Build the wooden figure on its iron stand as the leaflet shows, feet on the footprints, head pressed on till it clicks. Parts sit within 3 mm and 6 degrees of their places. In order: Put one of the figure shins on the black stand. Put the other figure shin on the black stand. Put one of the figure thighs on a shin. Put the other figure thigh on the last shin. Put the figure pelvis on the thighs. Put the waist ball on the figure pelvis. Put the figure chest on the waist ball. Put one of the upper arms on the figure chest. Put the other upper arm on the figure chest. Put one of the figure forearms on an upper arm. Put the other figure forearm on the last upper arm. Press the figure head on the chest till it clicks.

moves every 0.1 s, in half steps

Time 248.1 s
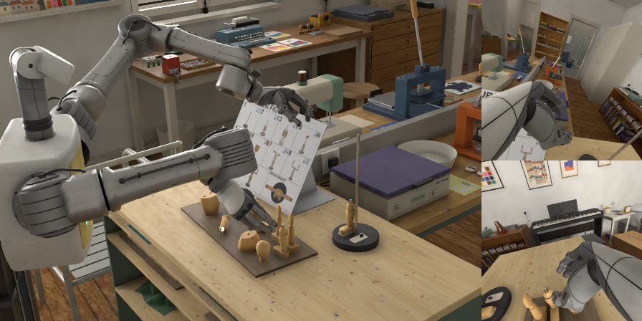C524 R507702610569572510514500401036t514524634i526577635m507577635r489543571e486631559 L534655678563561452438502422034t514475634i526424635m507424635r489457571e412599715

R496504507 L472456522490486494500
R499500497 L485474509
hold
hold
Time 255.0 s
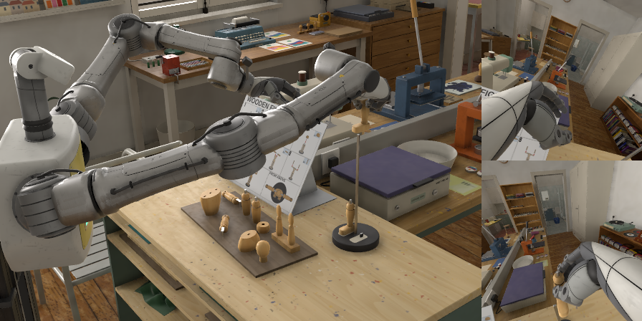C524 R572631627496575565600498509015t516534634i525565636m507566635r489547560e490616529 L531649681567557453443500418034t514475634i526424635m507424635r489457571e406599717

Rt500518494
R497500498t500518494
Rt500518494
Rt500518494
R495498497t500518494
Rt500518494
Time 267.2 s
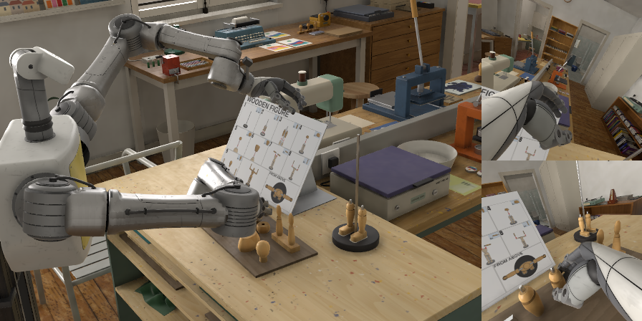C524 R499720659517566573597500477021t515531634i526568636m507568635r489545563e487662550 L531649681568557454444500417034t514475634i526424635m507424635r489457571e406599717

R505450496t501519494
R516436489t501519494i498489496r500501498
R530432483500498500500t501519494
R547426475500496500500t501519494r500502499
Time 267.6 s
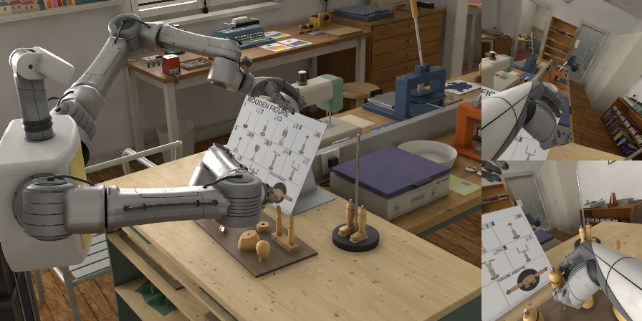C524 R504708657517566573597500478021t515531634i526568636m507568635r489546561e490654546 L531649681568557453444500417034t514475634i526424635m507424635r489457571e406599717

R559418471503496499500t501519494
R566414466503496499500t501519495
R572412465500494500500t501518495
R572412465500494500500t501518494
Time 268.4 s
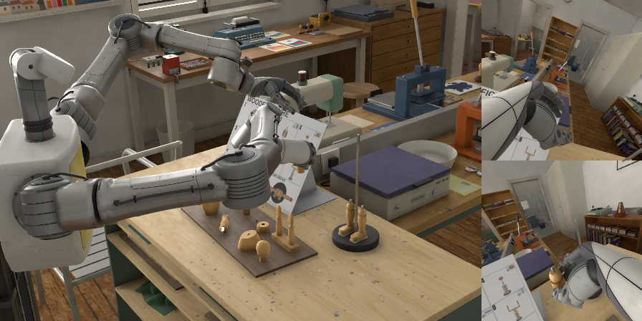C524 R533672644513565575599499484021t515531634i526568636m507568635r489547560e493631526 L531649681568557454444500417034t514475634i526424635m507424635r489457571e406599717

R570412464503496499500t501519495
R570414464503494499500t501519494
R570414464t501519494
R570412464501496498500t501519494
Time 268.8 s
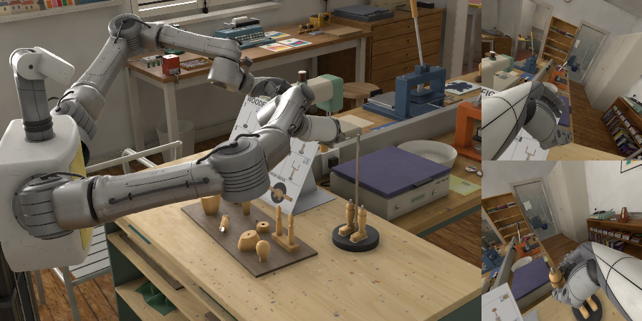C524 R549654637510565576599499487021t515531634i526568636m507568635r489547560e492623519 L531649681568557454444500417034t514475634i526424635m507424635r489457571e406599717

R567414465501496498500t501519494
R570414464503496499500t501519494
R571416462503496499500t501519494
R573432463501496498500t501519494
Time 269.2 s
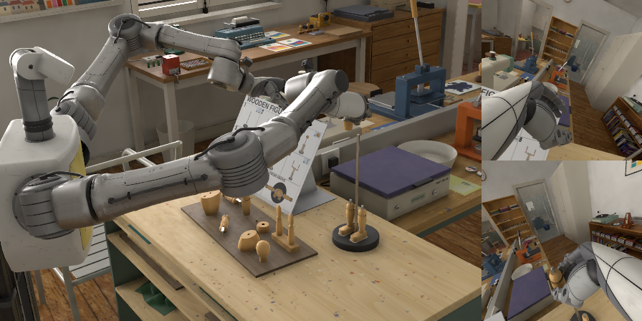C524 R564637631508564576600500490021t515531634i526568636m507568635r489547560e492620519 L531649681568557454444500417034t514475634i526424635m507424635r489457571e406599717

R570452464501496498500t501519494
R544496476t501519494
R516532489t501519494
R499530497t501519494
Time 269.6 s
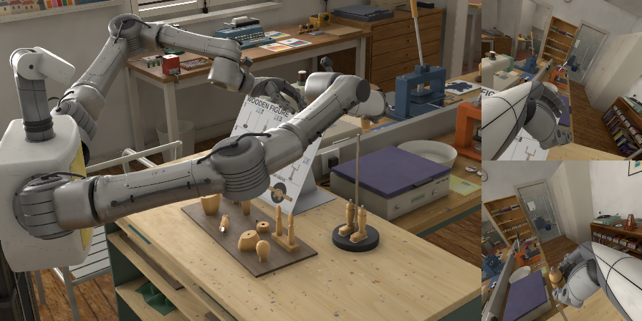C524 R572637627507564576600499492021t515531634i526568636m507568635r489547560e492623521 L531649681568557454444500417034t514475634i526424635m507424635r489457571e406599717

Rt500519494
R495498497t500519494
Rt500519494
Rt500519494
Rt500519494
Rt500519494
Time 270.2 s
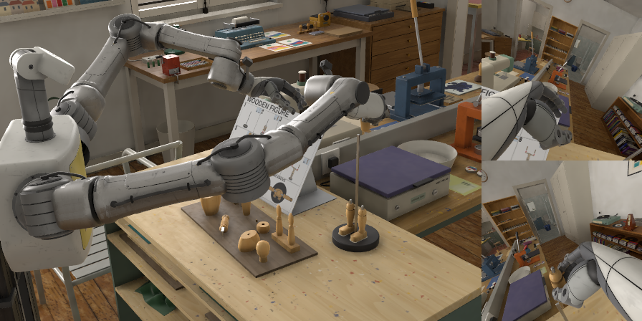C524 R572638627507564577600499492021t515531634i526568636m507568635r489547560e492623521 L531649681568557454444500417034t514475634i526424635m507424635r489457571e406599717

R496498495t500519494
Rt500519494
Rt500519494
Rt500519494
Rt500519494
R497504498t500519494
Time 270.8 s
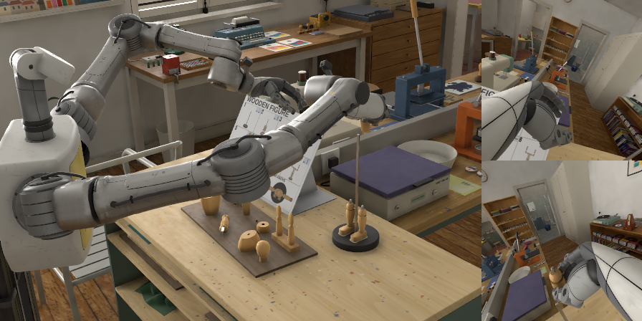C524 R572638627507564577600499492021t515531634i526568636m507568635r489547560e492624520 L531649681568557454444500417034t514475634i526424635m507424635r489457571e406599717

R498514496499500502500t500519494
R498534496t500519494
R498554496t500519494
R498572496t500519494
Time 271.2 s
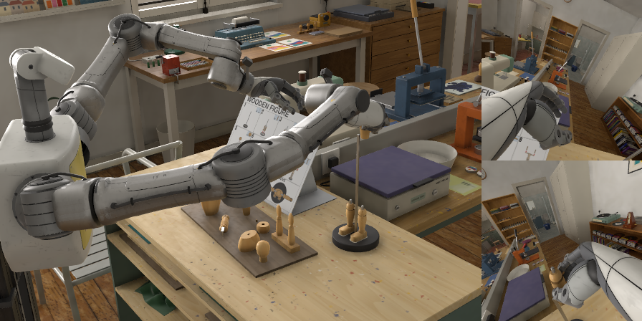C524 R572645627506565576600500492021t515531634i526568636m507568635r489547560e493627520 L531649681568557454444500417034t514475634i526424635m507424635r489457571e406599717

R498582496t500519494
R497584498t500519495
R497584498t500519495
R495586497t500519494
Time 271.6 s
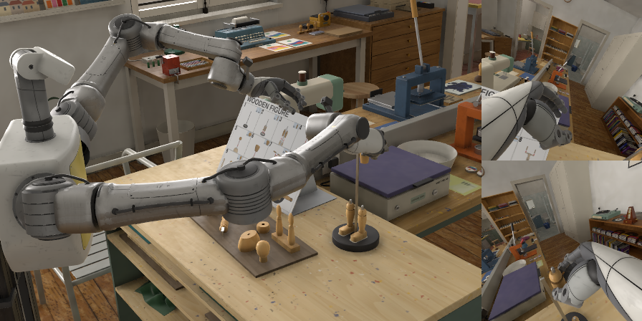C524 R572663627506564576600500492021t515531634i526568636m507568635r489547560e494635518 L531649681568557454444500417034t514475634i526424635m507424635r489457571e406599717

R495586497t500519494
R497588498t500519494
R498588496t500519494
R498578496t500519494
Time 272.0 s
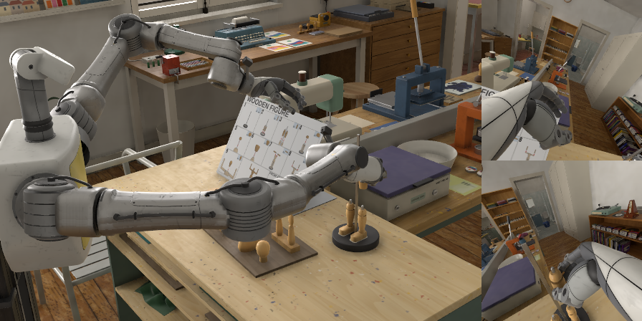C524 R572682627506565576600500492021t515531634i526568636m507568635r489547560e494645518 L531649681568557454444500417034t514475634i526424635m507424635r489457571e406599717

R497562498t500519494
R497540498t499519494
R495516497t499519494
Rt499519494
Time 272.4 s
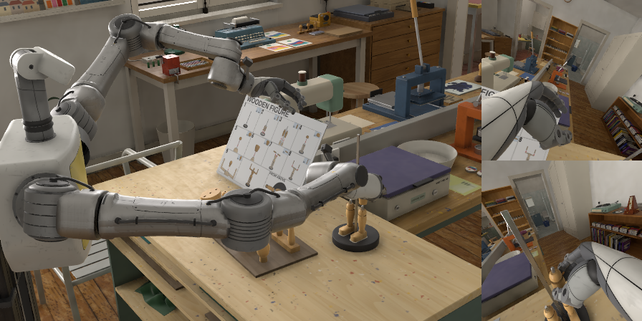C524 R572692627506564576600500492021t515531634i526568636m507568635r489547560e494650519 L531649681568557454444500417034t514475634i526424635m507424635r489457571e406599717

Rt499519494m500493497
Rt499519494
Rt499519494
Rt499519494
R498500499498500499500t499519494
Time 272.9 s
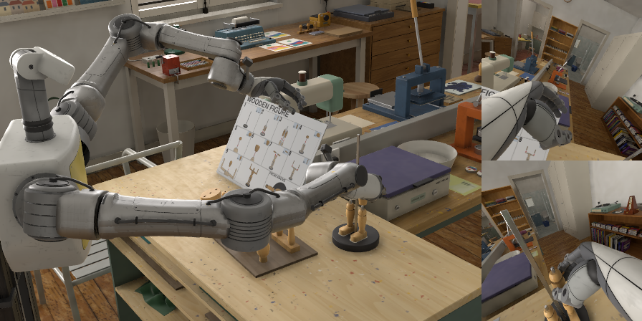C524 R572692626506564576600500492021t515531634i526568636m507568635r489547560e494650519 L531649681568557454444500417034t514475634i526424635m507424635r489457571e406599717

R497502501t499519494
R496504500t499519494
R497504498t499519494m500494498
R498504496t499519494
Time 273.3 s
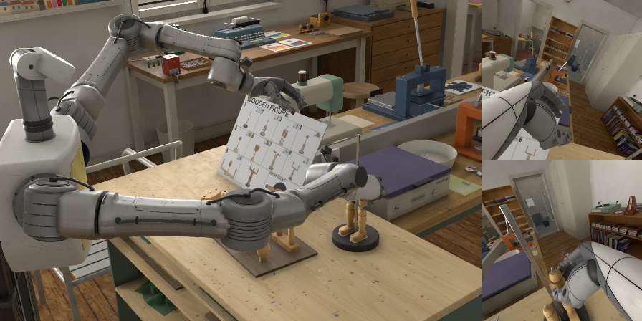C524 R572693627507565576600499492021t515531634i526568636m507568635r489547560e494650520 L531649681568557454444500417034t514475634i526424635m507424635r489457571e406599717

R497504498t499519494
R495504497t499519494
R495504497t499519494
R497502498t499519494
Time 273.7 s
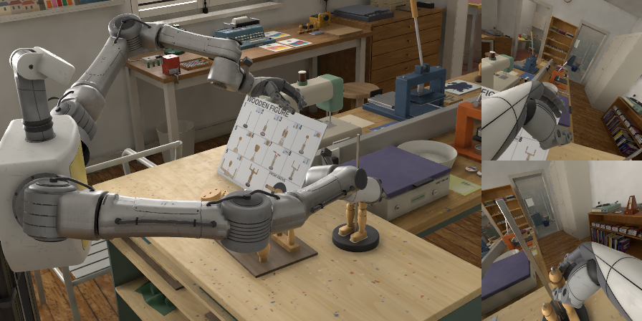C524 R572694627507565576600499492021t515531634i526568636m507568635r489547560e494651519 L531649681568557454444500417034t514475634i526424635m507424635r489457571e406599717

Rt499519494
Rt499519494
Rt499519494
Rt499519494
Rt499519494
R495496497t499519494
R494496498t499519494
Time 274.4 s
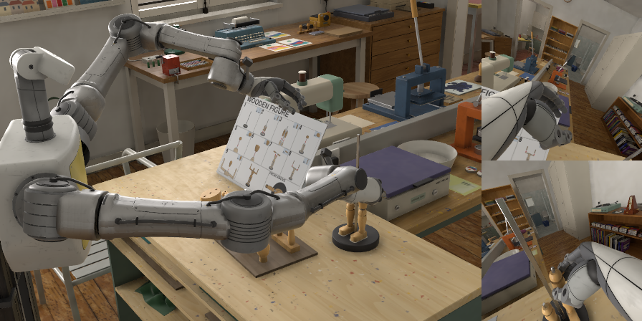C524 R572694627507565576600499492021t515531634i526568636m507568635r489547560e494651520 L531649681568557454444500417034t514475634i526424635m507424635r489457571e406599717

Rt499519494
Rt499519494m499493497
Rt499519494
Rt499519494
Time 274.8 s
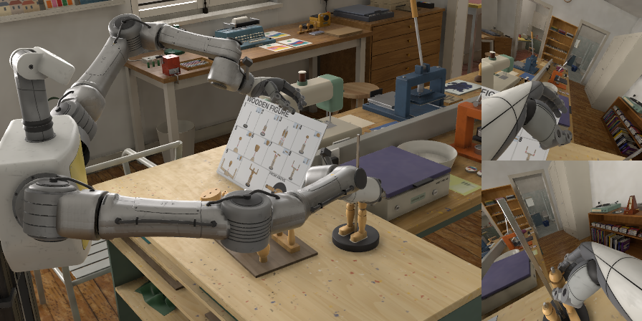C524 R572694627507565576600499492021t515531634i526568636m507568635r489547560e494651520 L531649681568557454444500417034t514475634i526424635m507424635r489457571e406599717

R497500498t499519494
R497504498t499519494
R497506498t499519494
R495504497t499519494
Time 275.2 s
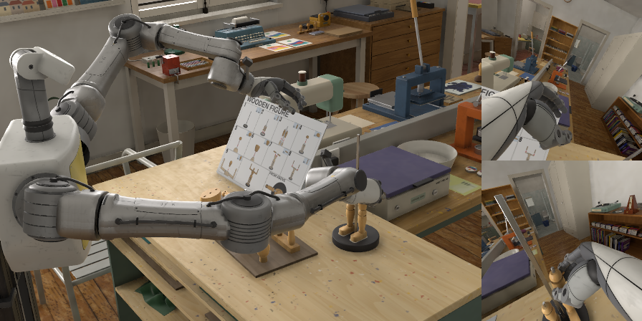C524 R572696627507565576600499492021t515531634i526568636m506568635r489547560e493652520 L531649681568557454444500417034t514475634i526424635m507424635r489457571e406599717

R495504497t499510498i499495499m500497499
Rt500501500i500499500m500499500
R497500498t500499500i500501500m500501500
hold
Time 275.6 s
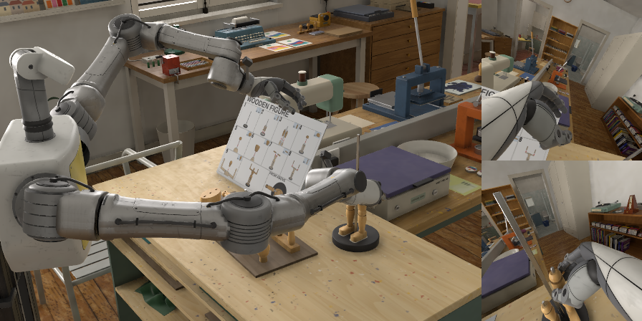C524 R572696627507565576600499492024t515529635i526570636m507569635r489547560e493652520 L531649681568557454444500417034t514475634i526424635m507424635r489457571e406599717

R497500498t500500499i500501500m500501500
Rt500499500i500501500m500502500
Rt499496500i500505500m500505500
Rt499493500i500508499m500508500r500498505
Rt499495500
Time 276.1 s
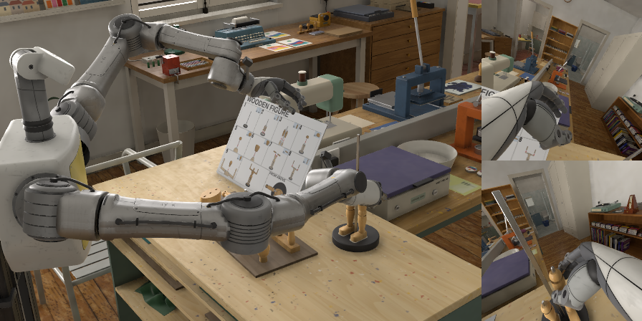C524 R572696627507565576600499492033t514525634i526575636m507574635r489546561e493652520 L531649681568557454444500417034t514475634i526424635m507424635r489457571e406599717

Rt500498500i500503500r500499506
Rr500499506
R496486488 L489508498500502500500t500503500i500497500m500497500
R494468472r500499504 L475526498502506501500t499504500i500496500m500496500
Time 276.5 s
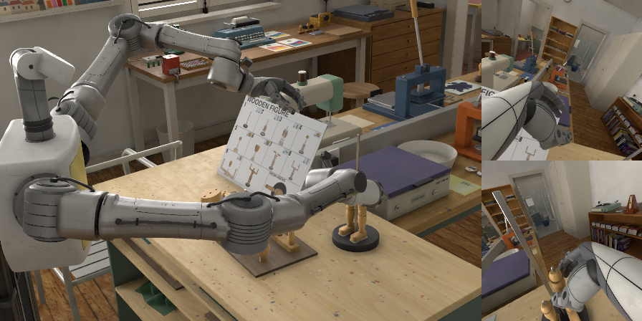C524 R572696626507565576600499492038t514523634i526578636m507578635r489544569e493652519 L531649681567557453443500418035t514475634i526424635m507424635r489457571e406599718

R496452455r500499502 L461546499502508501500
R498444444503498499500 L446564499503510502500
R506444431507496500500 L439576499503512502500
R515450417512496500500 L436580500503514502500
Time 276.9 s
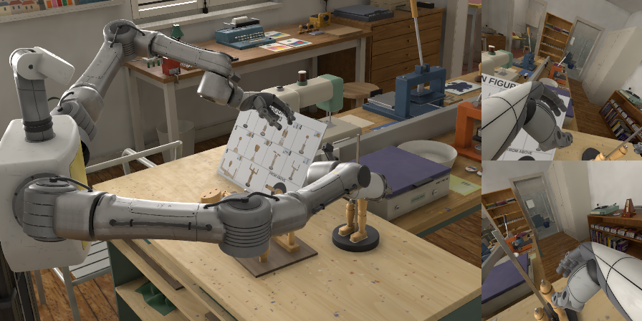C524 R573685615506563577600499493038t514523634i526578636m507578635r489543571e493648508 L521662681563559450437501422042t514478634i526420635m507420635r489457571e399605722

R523452408516496501500 L438580501502514504500e473524516
R529454402519494500500 L436580500502514504500e474522514
R531454399520494498500 L436582500502514504500
R531456399520494498500 L435582501502514504500
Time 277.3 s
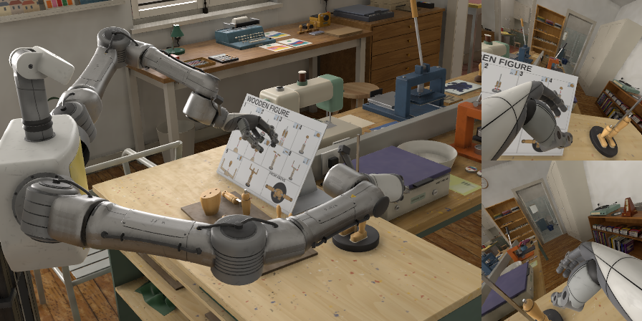C524 R579675596504554584600500496038t514523634i526578636m507578635r489543571e490653494 L507680681557561445430501429042t514478634i526420635m507420635r489457571e392610725

R530456401520494498500 L437582502502514504500
R530458401520494498500 L435582501503514502500e477540514
R525464416517496499500 L442574501503512502500e477542514
R516474441514496500500 L451560499502510504500e481538512
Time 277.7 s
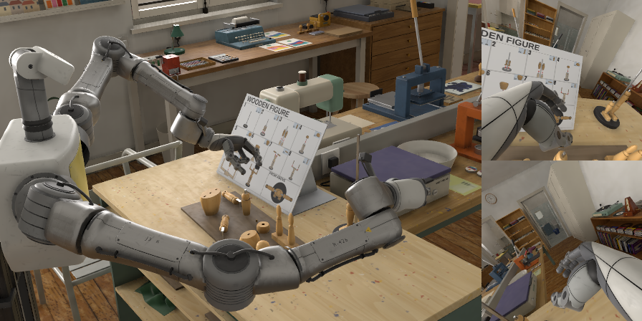C524 R585666577500544590600500500038t514523634i526578636m507578635r489543571e486662488 L494697681550563441423501436042t514478634i526420635m507420635r489457571e386618728

R509482463510498499500 L460550500502508504500e482538510
R507490474 L464546501502506501500e479542510
R502494485503500499500 L466544502502506501500e477542509
R499496494 L471532501502506501500e484532506
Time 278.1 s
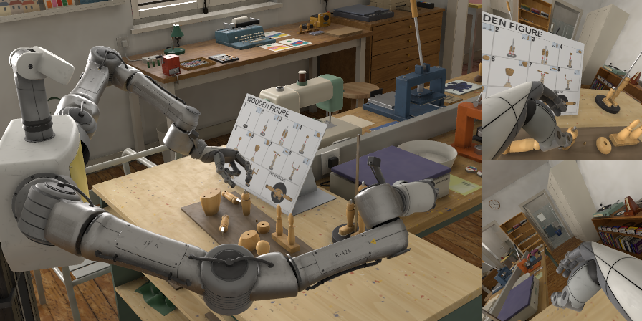C524 R587663572499539592600499501038t514523634i526578636m507578635r489543571e486663487 L487707682545565439420500440042t514478634i526420635m507420635r489457571e380626730

Le496518502
hold
hold
hold
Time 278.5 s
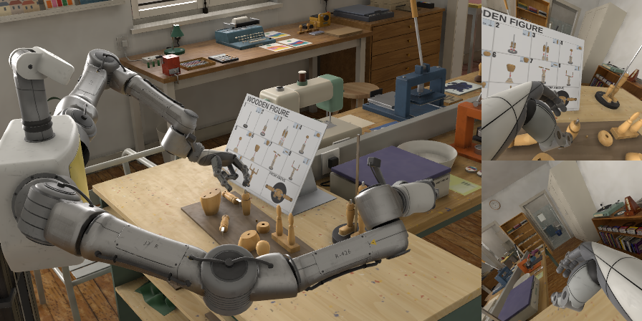C524 R587664572499539592600499501038t514523634i526578636m507578635r489543571e486664488 L485709682544565439419500441042t514478634i526420635m507420635r489457571e379628731

L497500498
L497502498t500497500i500501500m500501500
L506516487t500496499
L515532476t501491498i499503499m499503499r500500499
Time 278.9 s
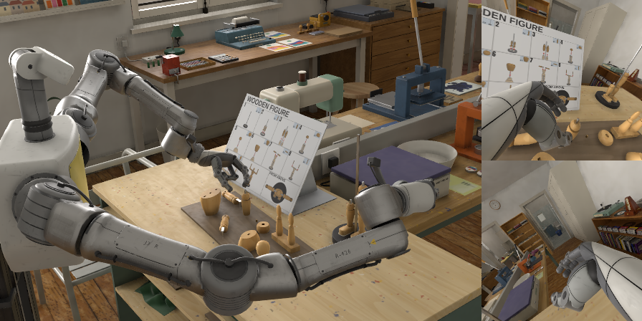C524 R587663572499539592600499501038t514523634i526578636m507578635r489543571e486664488 L485711681544565439419500442039t514476634i526421635m507421635r489457571e380629731

L518540471t500499500i500502500m500502500r500499500
L517536473t500497500i500501500m500502500r500500499
L513530475t500493499i500503500m500503499r500500497
L510526480t500502500i500500501m500500501r500500501
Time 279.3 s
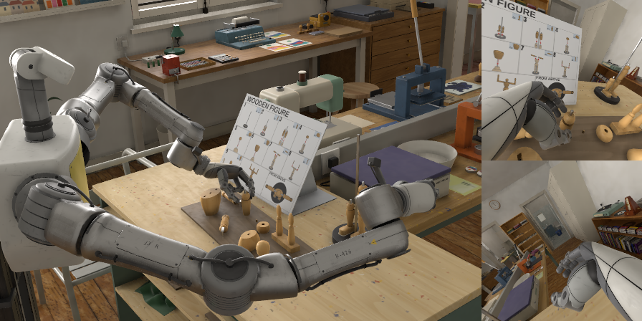C524 R587664572499539592600500501038t514523634i526578636m507578635r489543571e486664488 L490719676544565439419500442031t515471634i526423635m507424635r489456570e385640732

L504516486m500499501
Li500499500r500500502
hold
Lt500500501i500503500m500502500
